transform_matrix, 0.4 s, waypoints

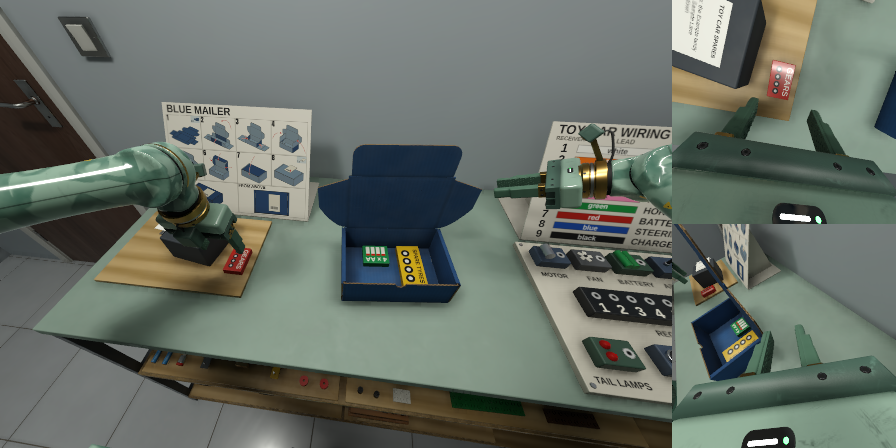R 645 -282 991, 36 80 -49, 91 -42 -1, 31. L 458 293 921, 21 -1 -98, 0 -100 1, 69. Base. Head 8 46. Camera 168 12 1319, 69 10 -72, 14 -99 0
right matrix: 0.209 0.908 0.363 0.645 0.438 -0.419 0.795 -0.282 0.874 -0.007 -0.486 0.991; gripper: 0.031
left matrix: 0.978 0.001 0.208 0.458 0.002 -1.000 -0.005 0.293 0.208 0.005 -0.978 0.921; gripper: 0.069
base: 0.000 0.000 0.000
head: 0.143 0.798

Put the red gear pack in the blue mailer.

right matrix: 0.210 0.908 0.363 0.645 0.439 -0.420 0.795 -0.283 0.874 -0.007 -0.486 0.990
left matrix: 0.978 0.002 0.207 0.457 0.003 -1.000 -0.001 0.301 0.207 0.001 -0.978 0.920
